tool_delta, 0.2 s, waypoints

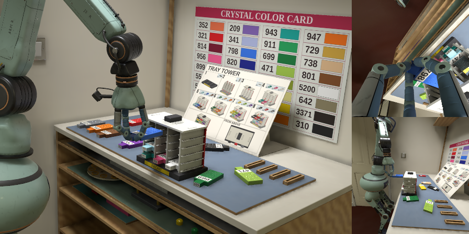R -111 381 1180, 7 99 7, 65 -10 75, 13, tips 0 -8 143, 16 6 146, -17 6 146. Base. Camera 527, 1 26 97, 100 -5 0

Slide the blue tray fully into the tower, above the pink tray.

R508500547499500503487t500511494i471490482m529490482
